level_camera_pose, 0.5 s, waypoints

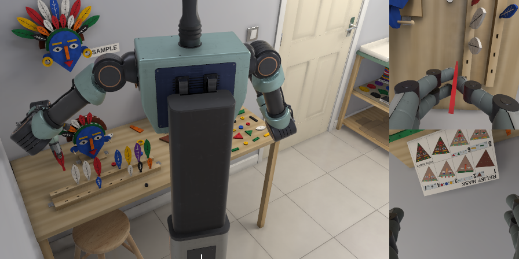R 126 753 1523, -35 60 72, -93 -12 -35, 126, tips 0 -75 146, 12 74 147, -12 74 147. L -570 1012 1210, 7 100 3, 53 -1 -85, 0, tips 0 9 145, 12 -6 146, -12 -7 146. Base. Camera 1979, 1 58 81, 100 -1 0
R532688631465560572407488465126t500500500i500500500m500500500 L357753553507600503553499415000t500500500i500500500m500500500 B500500500

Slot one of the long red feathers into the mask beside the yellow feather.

R532688631465561571407488465126 L350728570524596514554499416000t500481490i500515493m500514494 B500500499
